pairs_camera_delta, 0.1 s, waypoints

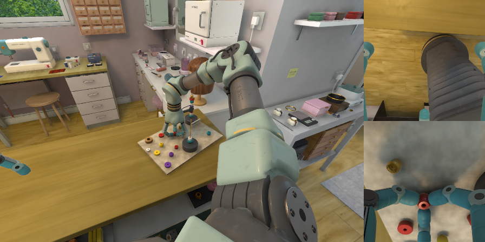R -33 66 792, 0 81 59, 3 59 -81, 15, tips 0 -16 132, 13 7 132, -14 8 132. L -363 137 271, 0 81 59, 55 -49 68, 142, tips 0 82 147, 71 -41 147, -71 -41 147. Head -57 36. Camera 533, 0 -81 -59

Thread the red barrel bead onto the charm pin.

R: position x=+0 y=+0 z=+0 rotation rx=-0.1 ry=+0.2 rz=+0.3 grip=-15 thumb thumb_x=+0 thumb_y=+2 thumb_z=-1 index index_x=-4 index_y=-2 index_z=-2 middle middle_x=+4 middle_y=-3 middle_z=-3 | L: position x=+0 y=+0 z=+0 rotation rx=+0.0 ry=-0.6 rz=-0.4 | head pan=+0.8 tilt=+0.2
